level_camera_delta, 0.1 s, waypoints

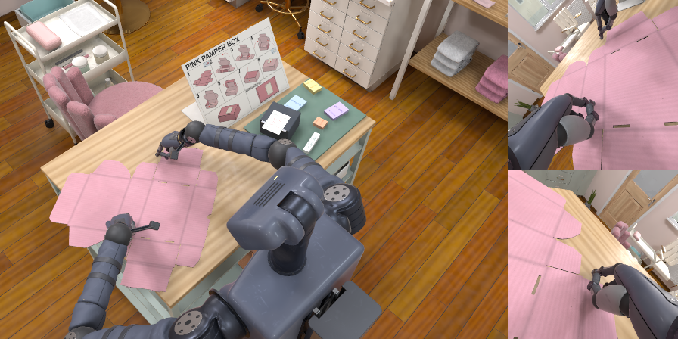R -252 1370 1038, 0 100 0, -87 0 49, 0, tips 33 78 94, 28 108 123, 6 40 64, -10 38 58, -22 38 55. L -359 1370 720, 0 100 0, 32 0 -95, 0, tips 33 -78 95, 28 -107 124, 5 -40 64, -10 -38 59, -22 -38 54. Base. Camera 2233, 2 81 59, 100 -3 0

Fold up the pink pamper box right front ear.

R502514500501502500500t500500500i500504498m500500500r500499501l500500499 L500516500501500500501t500500500i501495498m500500500r500500500l500500500 B500500500
